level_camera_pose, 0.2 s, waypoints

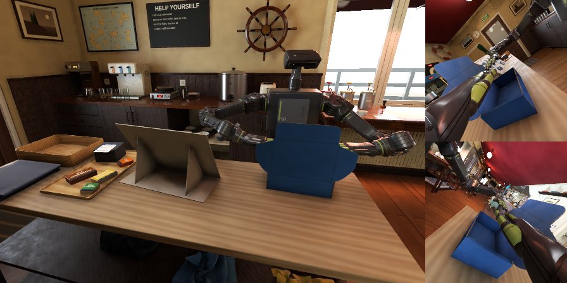R 236 414 873, 46 87 -17, 82 -49 -30, 30, tips 60 102 74, 27 142 98, 5 153 103, -17 139 104, -39 121 88. L 510 414 795, -49 87 8, 86 49 -15, 29, tips 55 -104 74, 27 -143 97, 4 -153 102, -17 -145 97, -39 -118 91. Base. Camera 518, 0 36 93, 100 1 0
R559604468546587483582451470030t500500500i500500500m500500500r500500500l500500500 L628603449451587508586549485029t500500500i500500500m500500500r500500500l500500500 B500500500

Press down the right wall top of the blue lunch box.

R562615468536592485586461466029t496501501i500501499m500502498r499506494l499502498 L626606449451587508586549485029t501500500i500501501l499495494 B500501500
